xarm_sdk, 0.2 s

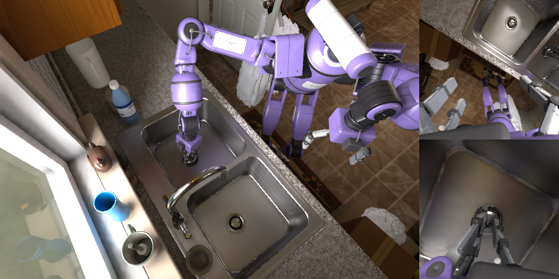R 412 -521 56, 14 -8 -99, -50 -86 0, 17. L 487 -32 454, 0 0 -100, 0 -100 0, 128. Camera 868 -343 1108, -47 -7 -88, -18 98 1
right.set_servo_cartesian([411.6, -520.9, 55.9, 180.0, -9.1, -30.2])
right.set_gripper_position(115)
left.set_servo_cartesian([487.4, -32.1, 453.7, 180.0, 0.0, 0.1])
left.set_gripper_position(850)

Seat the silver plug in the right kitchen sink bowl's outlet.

right.set_servo_cartesian([411.6, -520.9, 51.0, 179.8, -9.2, -30.2])
right.set_gripper_position(78)
left.set_servo_cartesian([487.3, -32.0, 453.7, 180.0, 0.0, 0.1])
